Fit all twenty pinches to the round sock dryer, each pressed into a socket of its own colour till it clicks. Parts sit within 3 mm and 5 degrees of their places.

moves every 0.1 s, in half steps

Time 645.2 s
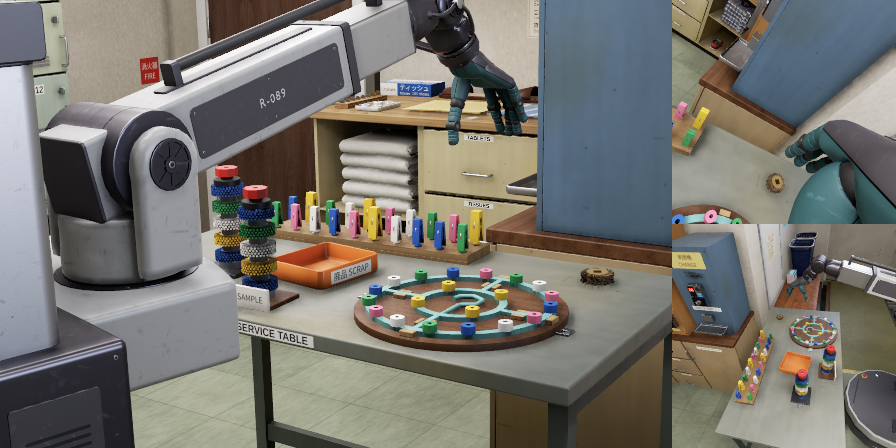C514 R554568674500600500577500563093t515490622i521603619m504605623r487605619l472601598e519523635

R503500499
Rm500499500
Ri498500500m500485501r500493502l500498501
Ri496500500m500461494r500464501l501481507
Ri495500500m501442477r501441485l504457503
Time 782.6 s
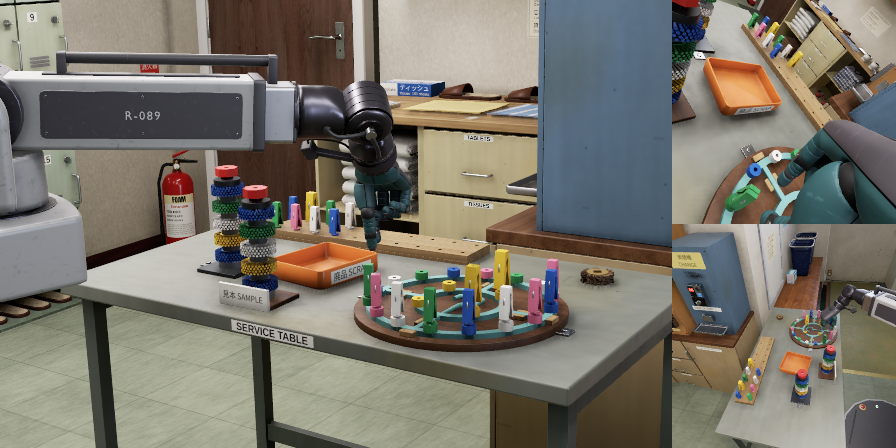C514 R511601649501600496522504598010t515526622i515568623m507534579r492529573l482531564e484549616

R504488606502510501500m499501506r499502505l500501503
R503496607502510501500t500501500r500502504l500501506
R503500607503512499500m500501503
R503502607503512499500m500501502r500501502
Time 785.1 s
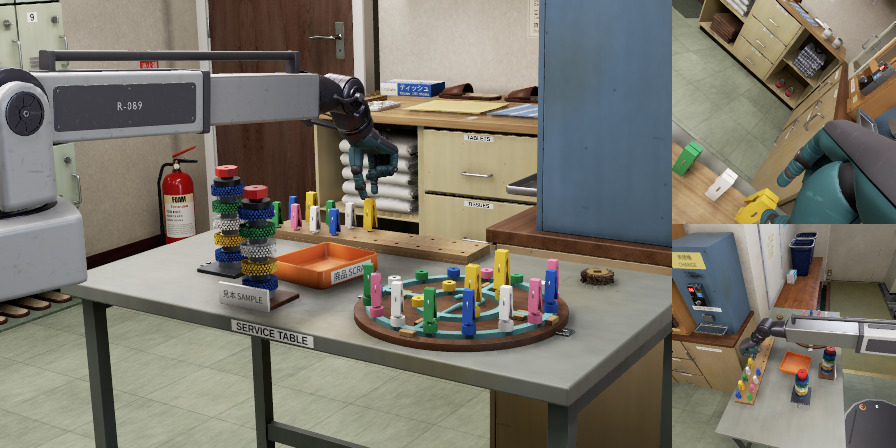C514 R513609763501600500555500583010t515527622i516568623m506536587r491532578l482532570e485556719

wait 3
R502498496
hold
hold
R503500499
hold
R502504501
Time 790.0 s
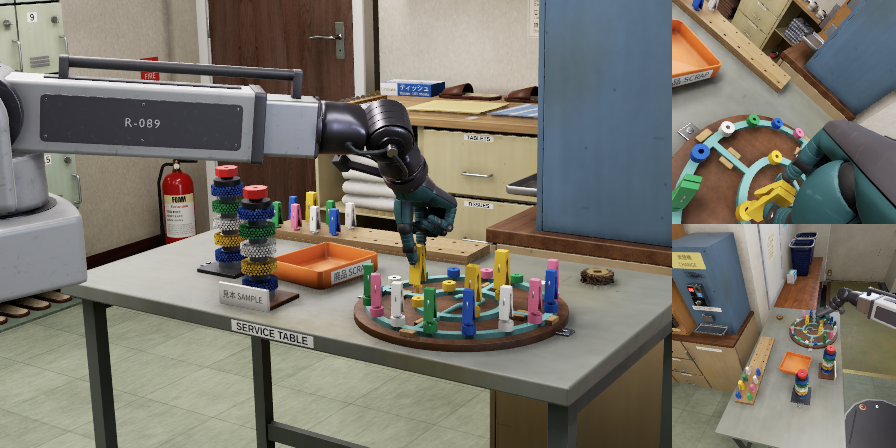C514 R527609645499600498555502583000t516534622i517562622m507533570r492528564l483531556e491555616

R502502501
hold
Rt504516494i501489497
hold
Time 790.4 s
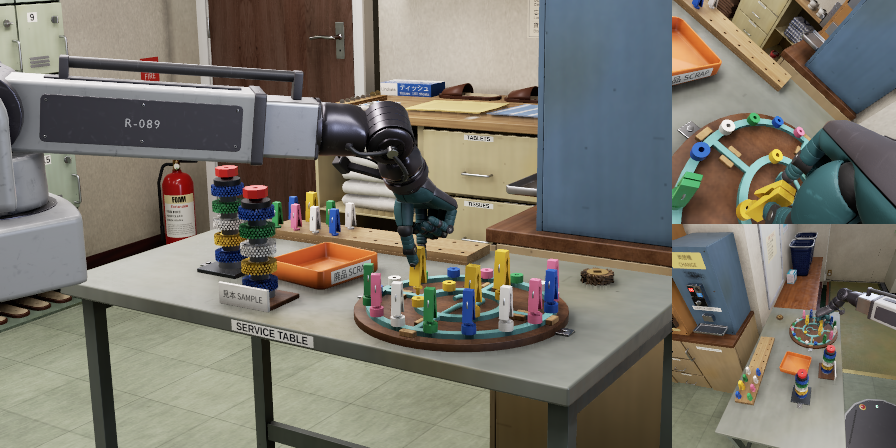C514 R527609645499600498555502583000t516534622i517562622m507533570r492528564l483531556e491555616

hold
R500500504
hold
hold
hold
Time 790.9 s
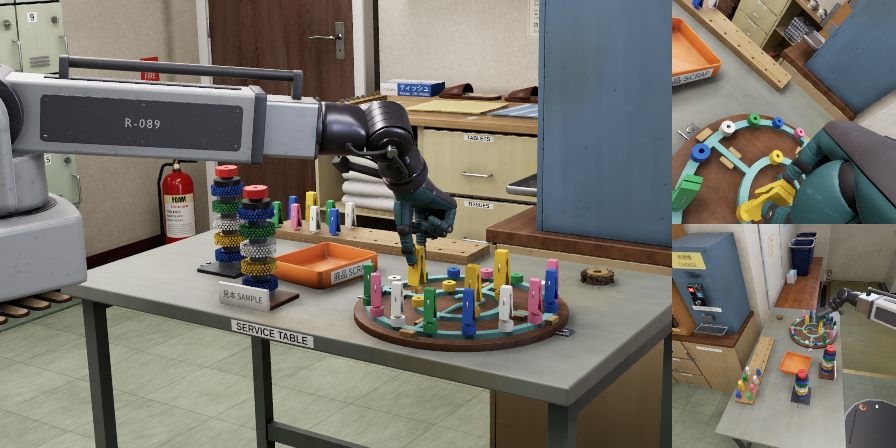C514 R527609645499600498555502583000t518534622i517562622m507533570r492528564l483531556e491555617

R502504501499500497500
R504508500497500497500
R504510500
R502510501
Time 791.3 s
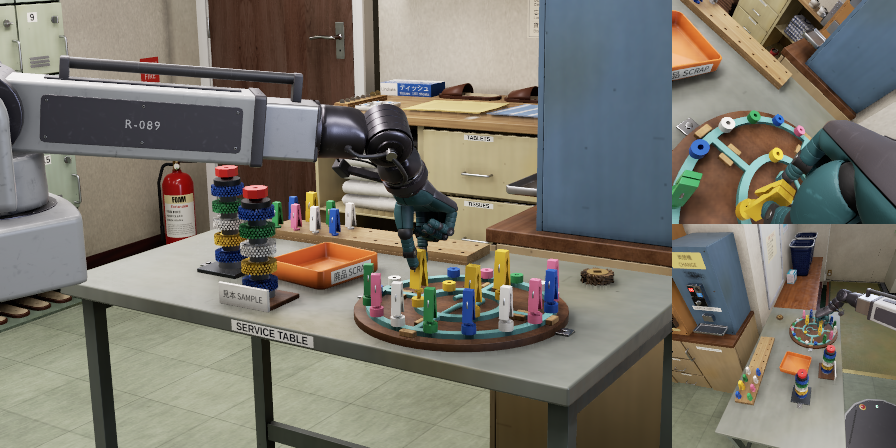C514 R528611645501600496555503583000t518534622i517562622m507533570r492528564l483531556e491556617

R500512500t501516494i501489497
R502512501
R502508501
hold
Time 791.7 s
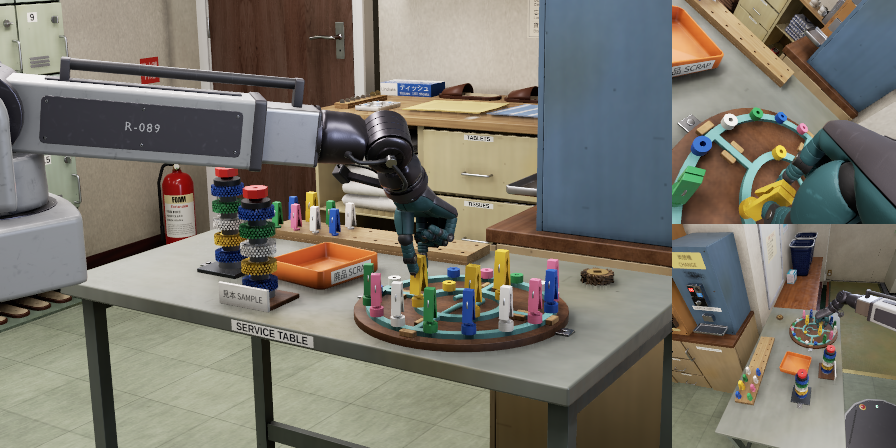C514 R528613645501600496555503583000t517534622i516562622m507533570r492528564l483531556e491558617

hold
R502506501t501521492i502485496m500500501r500501499l501500501
R502512501t503533483i505472489m500500502l501500502
R502518501t505541474i507462481
